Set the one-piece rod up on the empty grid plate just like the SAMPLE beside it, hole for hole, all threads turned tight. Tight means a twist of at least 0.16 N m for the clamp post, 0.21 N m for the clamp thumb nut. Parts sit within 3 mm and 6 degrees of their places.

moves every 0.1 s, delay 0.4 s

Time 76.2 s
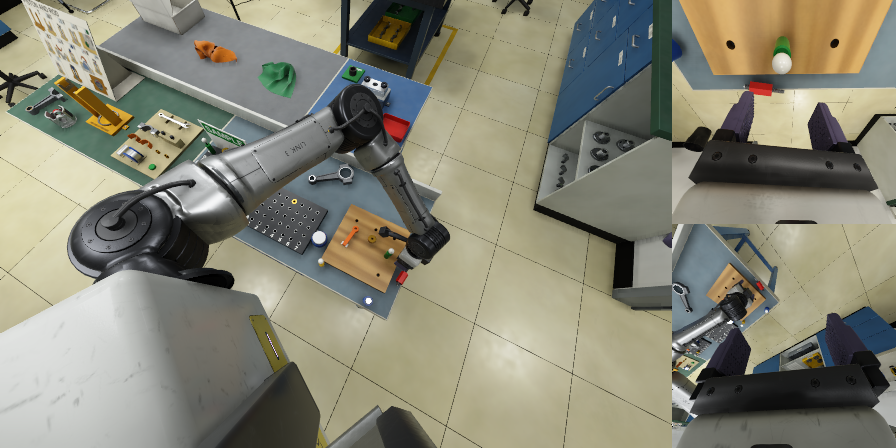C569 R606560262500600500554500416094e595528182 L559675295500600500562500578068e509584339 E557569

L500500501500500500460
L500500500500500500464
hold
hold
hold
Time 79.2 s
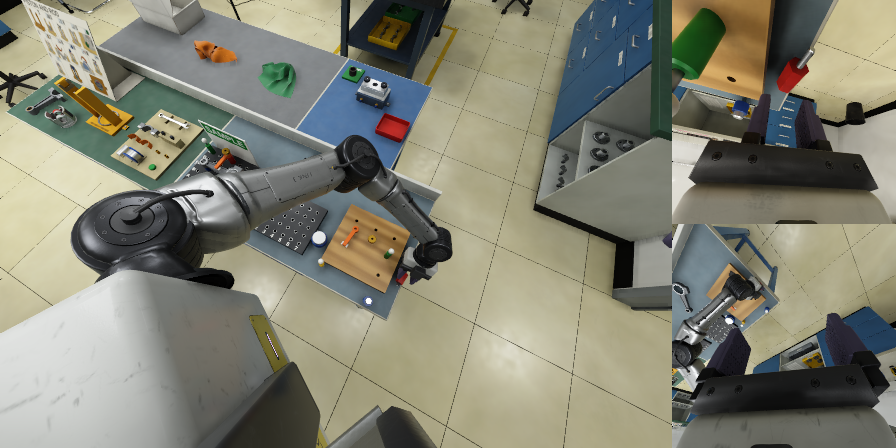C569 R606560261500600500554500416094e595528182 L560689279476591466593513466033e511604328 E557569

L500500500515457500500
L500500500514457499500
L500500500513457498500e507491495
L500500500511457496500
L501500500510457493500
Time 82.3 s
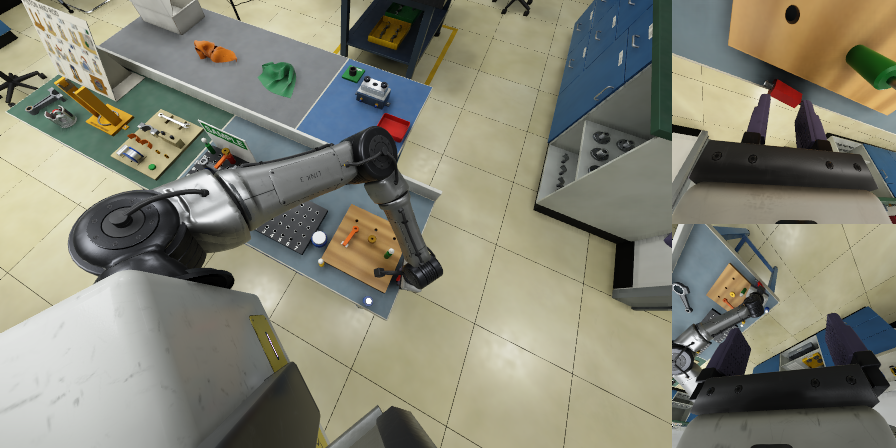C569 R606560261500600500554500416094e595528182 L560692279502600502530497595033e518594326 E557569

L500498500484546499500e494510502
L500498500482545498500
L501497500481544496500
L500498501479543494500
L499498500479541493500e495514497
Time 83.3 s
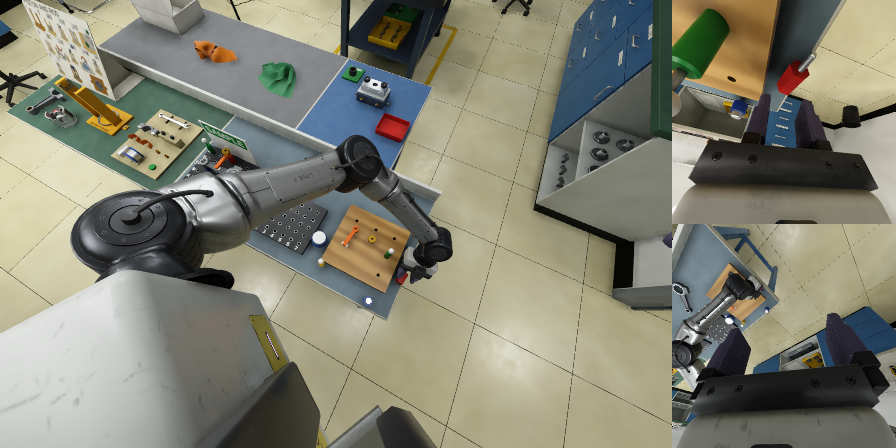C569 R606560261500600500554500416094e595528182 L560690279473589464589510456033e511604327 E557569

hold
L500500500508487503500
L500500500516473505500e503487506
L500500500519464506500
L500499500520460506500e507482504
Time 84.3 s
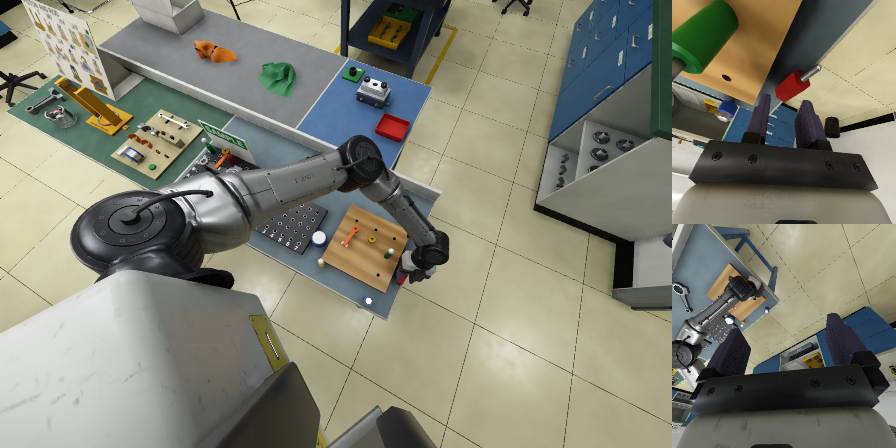C569 R606560261500600500554500416094e595528182 L560692279479593472597518487033e513602327 E557569

L499499499513454496500
L499499500512453495500
L501498500511453493500
L501499500509454491500
L499499500508454489500
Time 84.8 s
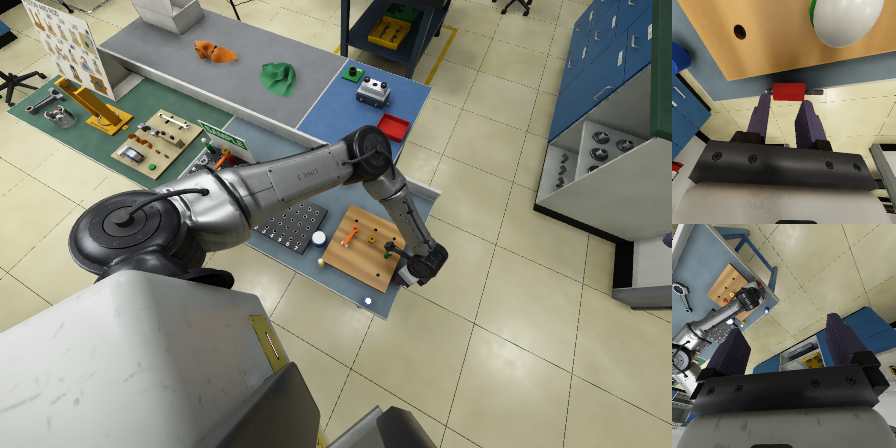C569 R606560262500600500554500416094e595528182 L560692279493599490572511568033e514597328 E557569

L499499500506454487500
L500498500505455485500
L500498500503455483500
L500499500502457482500e491519496
L499505500501469486500
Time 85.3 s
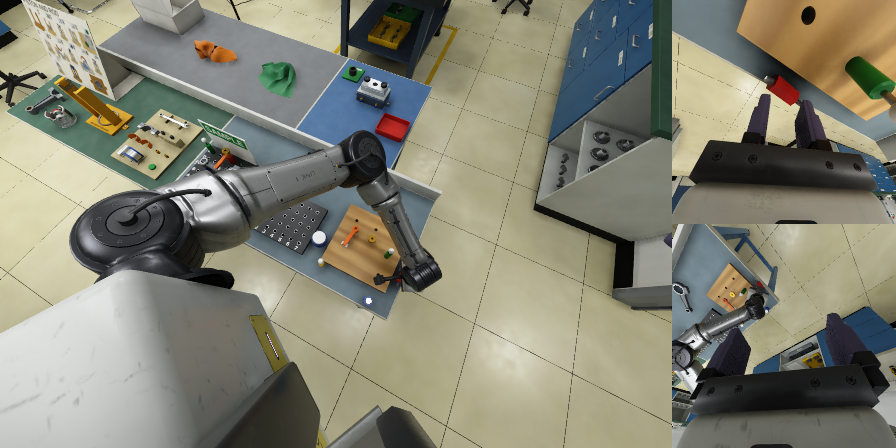C569 R606560261500600500554500416094e595528182 L560691279508599511495490599033e513601328 E557569

L501509500501481491500
L500507500500491496500
L500503500500497499500
hold
L500500500
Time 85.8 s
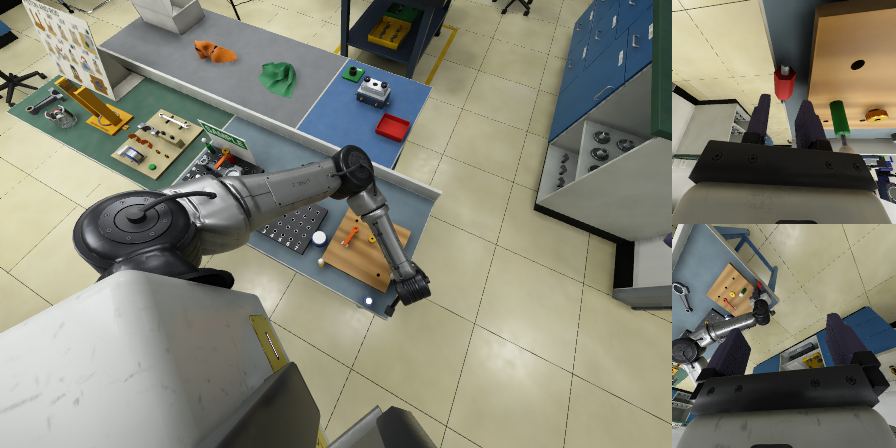C569 R606560261500600500554500416094e595528182 L560691279522594528426497567033e508611326 E557569

L500500500500503501500
L500499500500514507500
L500499500499527513500e509483504
L501499500498537516500
L500499501497543516500
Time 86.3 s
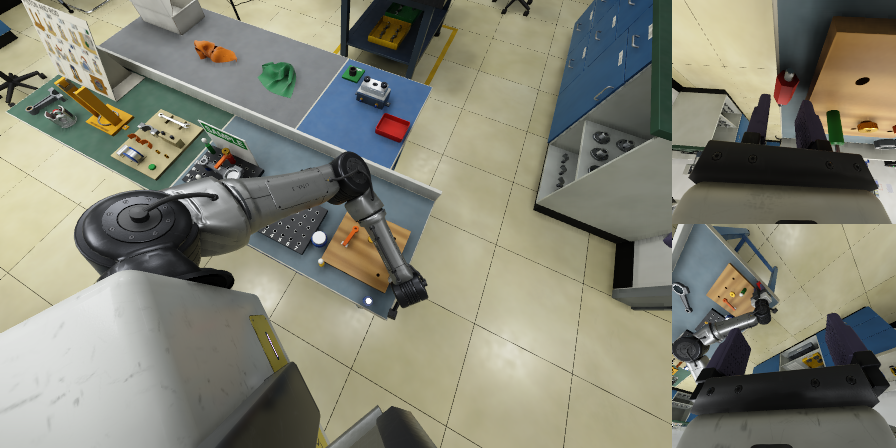C569 R606560261500600500554500416094e595528182 L560693279522593530420500560033e507614325 E557569

L500499500495545515500e509479504
L500499500494545514500
L501498500493545512500
L500498499492546511500
L499498500491546509500
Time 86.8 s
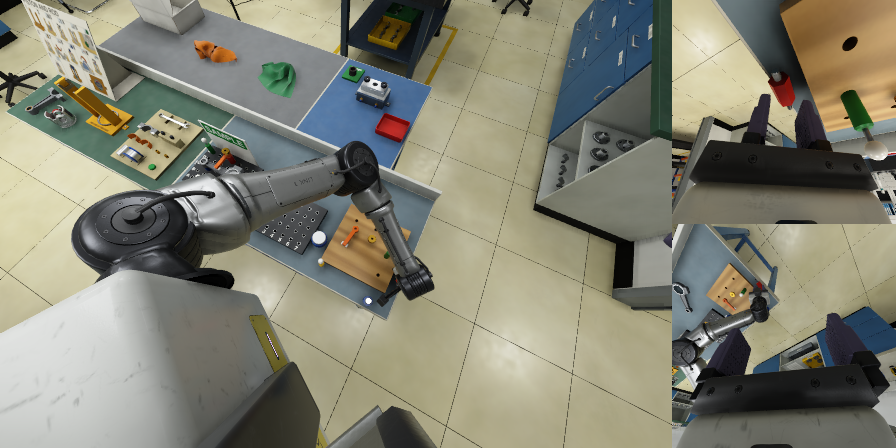C569 R606560261500600500554500416094e595528182 L560692279514597518463488592033e511606327 E557569

L500498500489546507500e502494501
L500498500487546505500
L500498499486546503500
L499498500485545501500
L500498500483545499500
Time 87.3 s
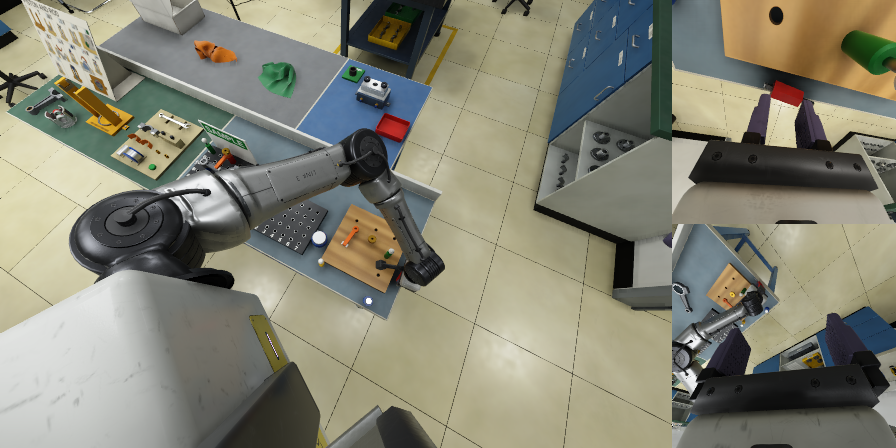C569 R606560261500600500554500416094e595528182 L560692279499600498547502588033e514599328 E557569

L501498501482545497500e495509500
L500498500481544496500
L500497500480543494500
L499499500479540493500
L500504501483530494500
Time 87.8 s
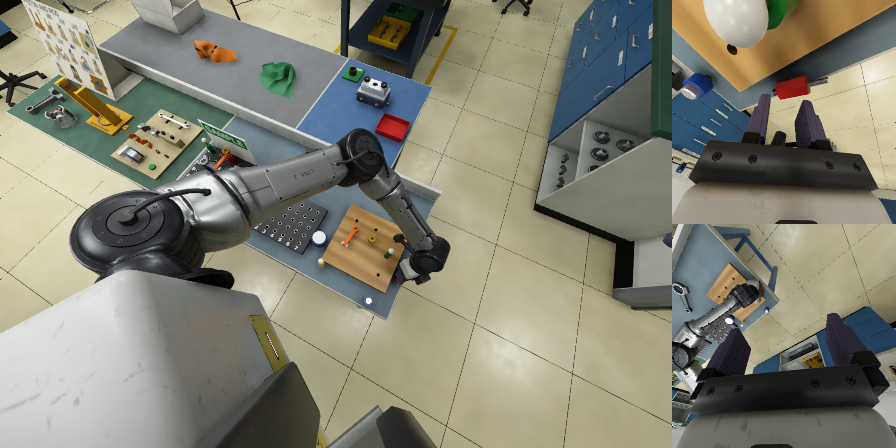C569 R606560261500600500554500416094e595528182 L560690279484596478596521520033e512601329 E557569

L500509500489518496500e501509492
L500507499495509497500e502504495
hold
hold
hold
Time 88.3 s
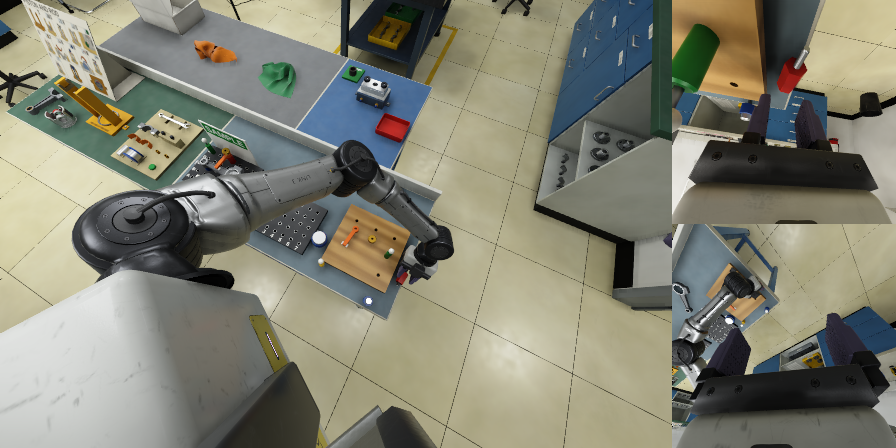C569 R606560262500600500554500416094e595528182 L560690279471588462584504446033e510608327 E557569

L500495500504493502500
L500490500509485504500
L500492501514475505500
L500498500518466506500
L500501500520461506500e506485503
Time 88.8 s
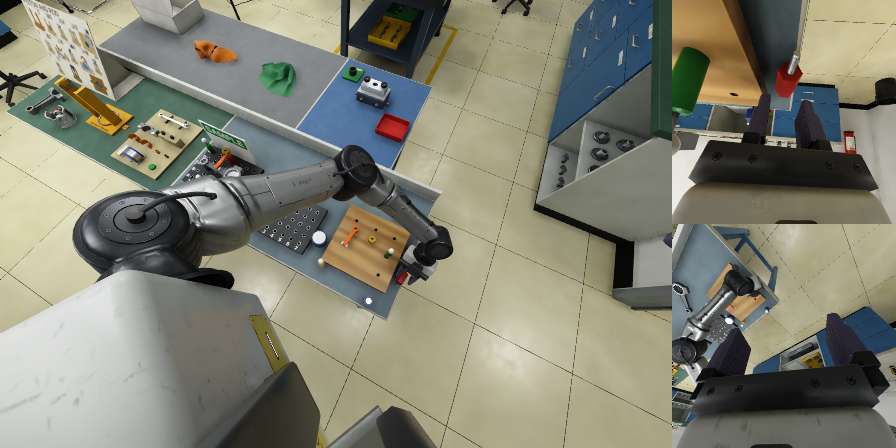C569 R606560261500600500554500416094e595528182 L560692279470587460580500440033e510609325 E557569

L500502499519460505500
L501501500517458503500
L500501500516458502500e506487500
L499500500515458500500
L500500500514457498500
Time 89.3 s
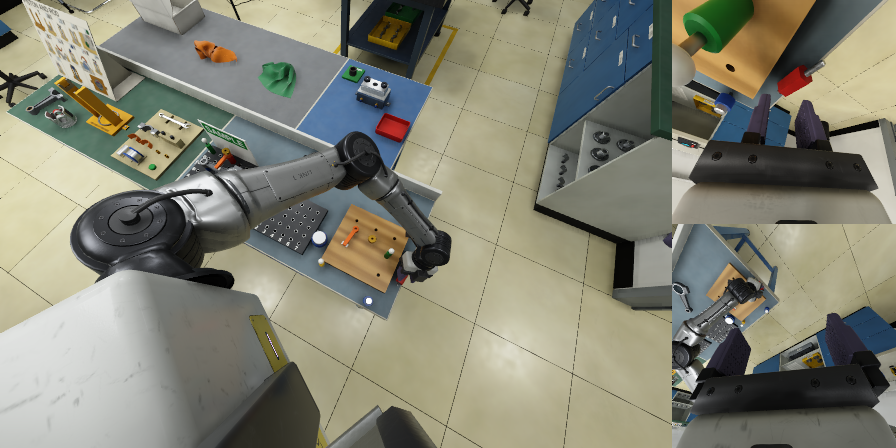C569 R606560261500600500554500416094e595528182 L560689279480594474598519496033e511603329 E557569

L500501500513457497500
L500500500512457496500e504497497
L500500499510456494500
L500500500509456492500
L499500500508457490500e499506498
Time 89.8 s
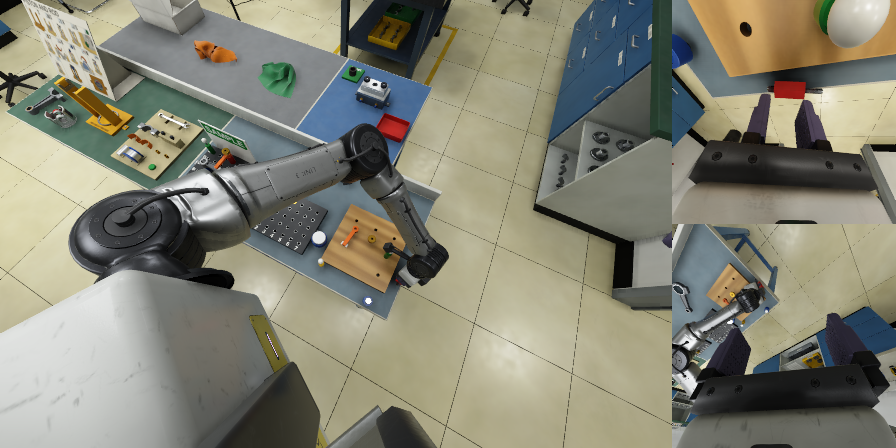C569 R606560261500600500554500416094e595528182 L560690279494599492570510571033e514597329 E557569

L500500500507457489500
L500500500505457487500
L500500500504457485500e493516498
L500500500503458484500
L501501499501461484500
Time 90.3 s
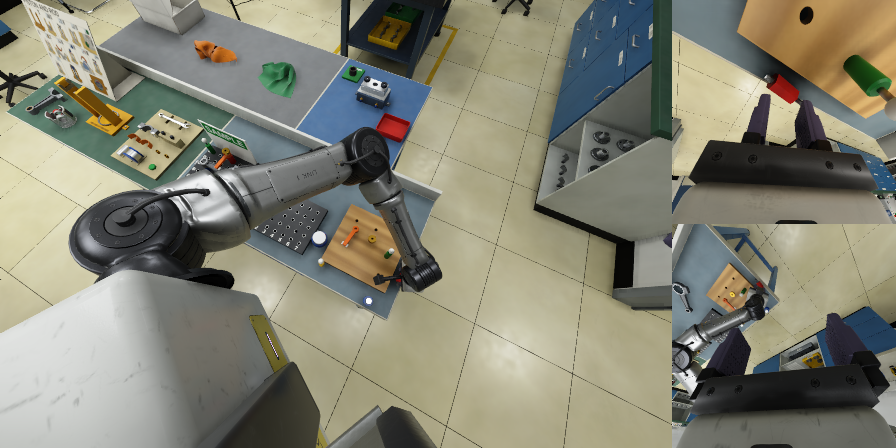C569 R606560261500600500554500416094e595528182 L560690279508599511497490599033e515598328 E557569

L499506500501471487500
L499510501501483492500e496513495
L500507500500493496500e500505496
hold
L500500500500500500500
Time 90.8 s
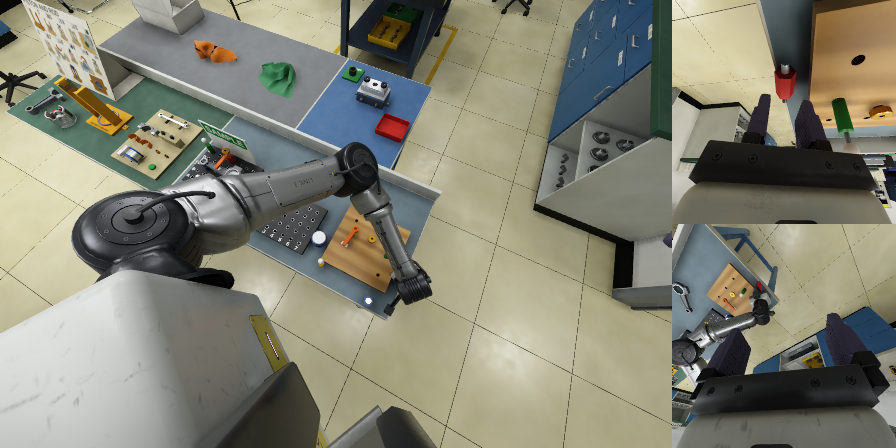C569 R606560261500600500554500416094e595528182 L560690279521594527427496568033e510607326 E557569

hold
L500500500500502501504
L500500500500514507500
L500500500499528513500
L501499500498537516500e510479504
L501499501497542517500
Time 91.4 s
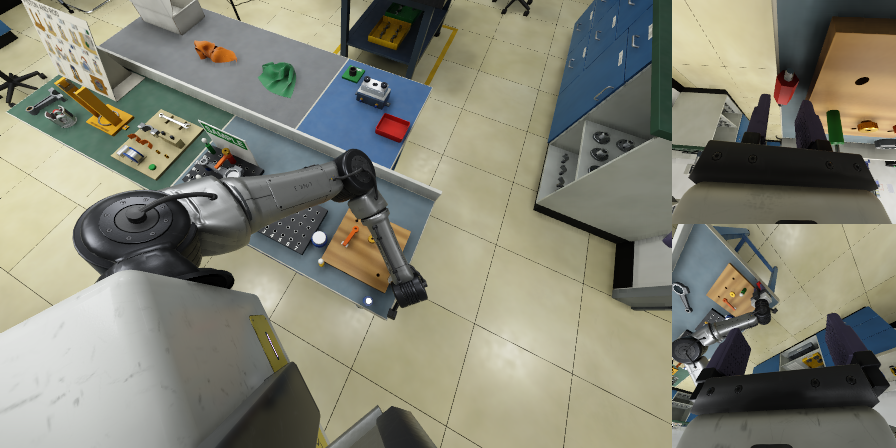C569 R606560261500600500554500416094e595528182 L560693279523593530420500561033e509611325 E557569

L501498500496545516500
L499498500494545514500e507481503
L500498500493545512500
L500498500492546510500
L500499500490546509500
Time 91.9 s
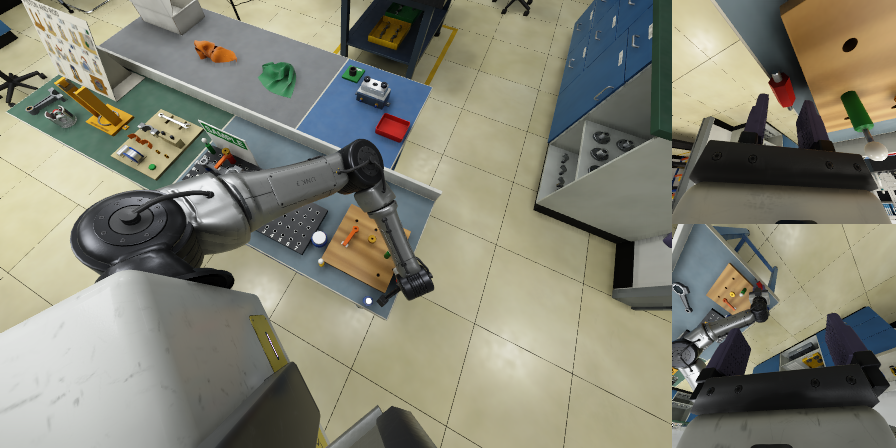C569 R606560261500600500554500416094e595528182 L560692279514597518463488592037e513603326 E557569

L500499500489546507500
L500498500487547505500
L500498500486546503500e497503502
L500498501485545501500
L500498500483545499500
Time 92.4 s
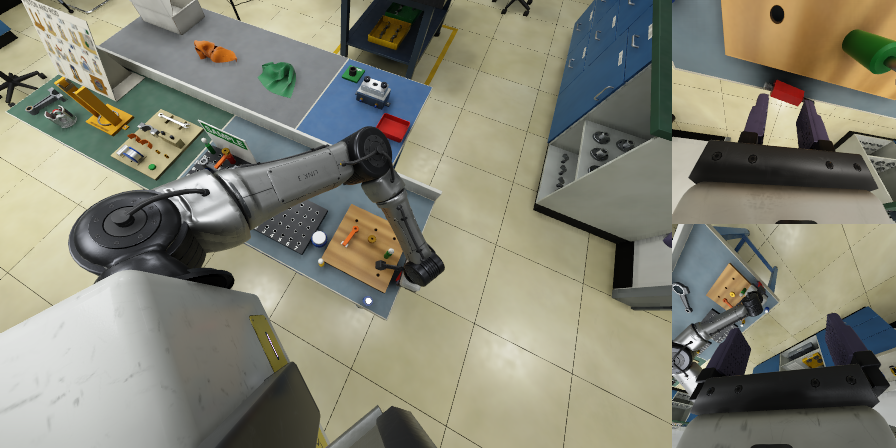C569 R606560261500600500554500416094e595528182 L560692279499600498546502589037e515597327 E557569

L499498500482545498500
L500497500481545496500e494512499
L500497500479543494500
L500498500479540493500
L500505501484530494500e498512493
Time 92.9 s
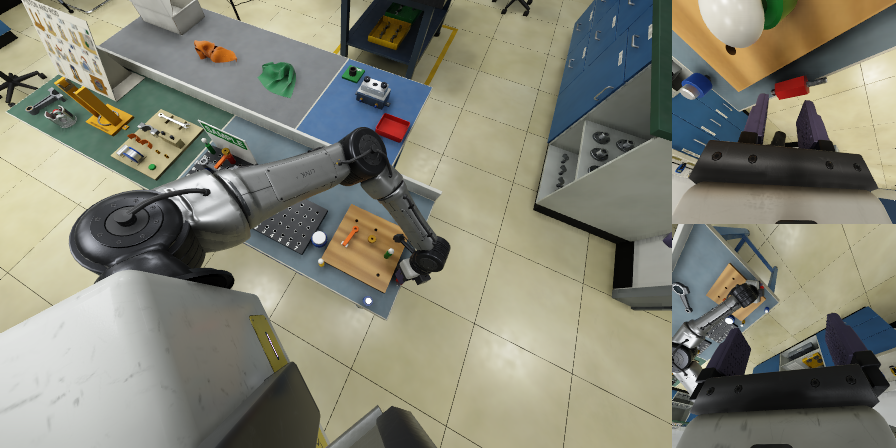C569 R606560261500600500554500416094e595528182 L560691279484596478596521520037e513600328 E557569

L500509500490519495500e501510492
L500507499495509497500e500506495
hold
hold
hold
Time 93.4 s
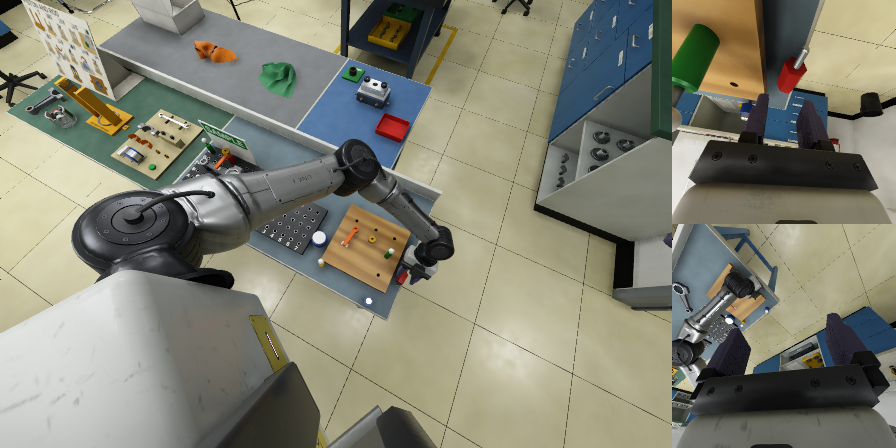C569 R606560261500600500554500416094e595528182 L560690279471588462584505446037e511607326 E557569

L501511501
L501522501
L500523499
L500516500
L500508501
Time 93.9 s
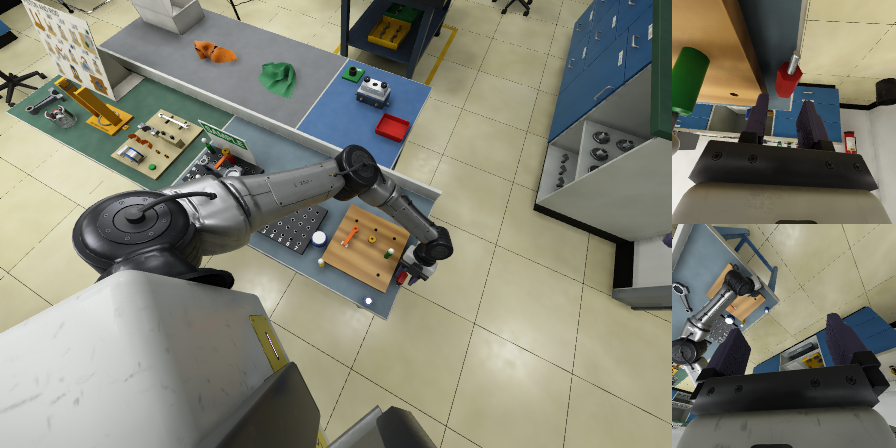C569 R606560261500600500554500416094e595528182 L560692279470587460579500439037e511609325 E557569

hold
hold
L500500500500500500463
hold
hold
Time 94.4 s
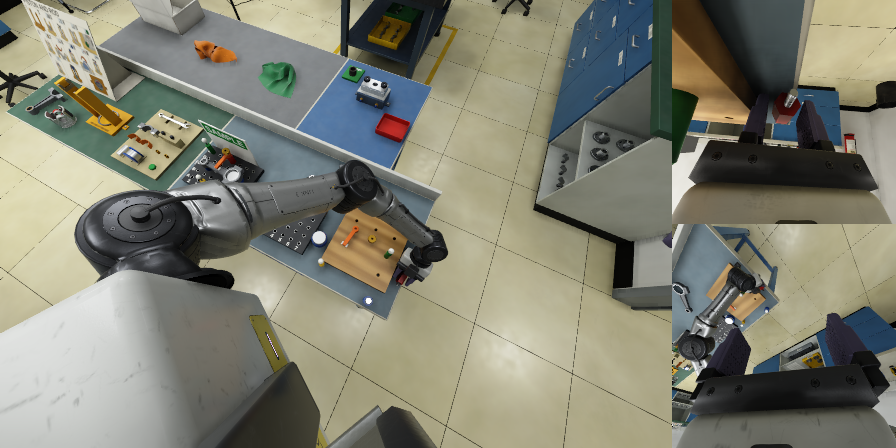C569 R606560262500600500554500416094e595528182 L560701279470587460579500439037e511615320 E557569

hold
hold
hold
hold
hold
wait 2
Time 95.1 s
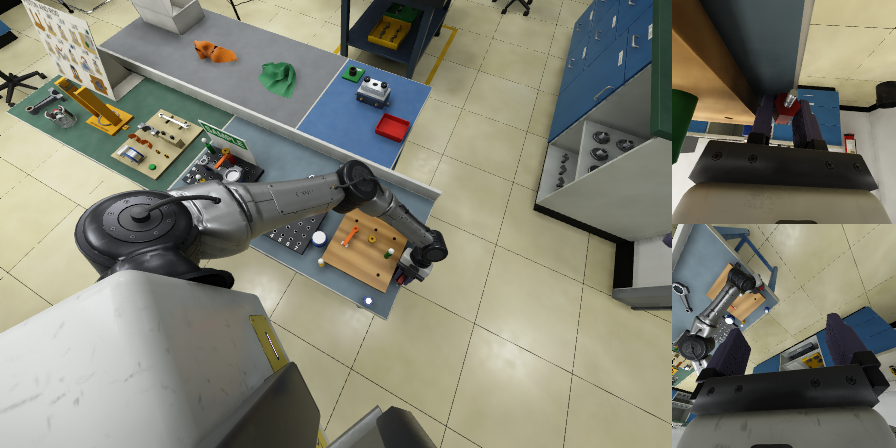C569 R606560261500600500554500416094e595528182 L560701279470587460579500439026e511615320 E557569

L500489500
L499476500
L498465504501499500500e499475523
L495459505503499500500
L490458508505499500500
L484461512507499500500
L475466520511497499500e488464530
L466473526516496499500
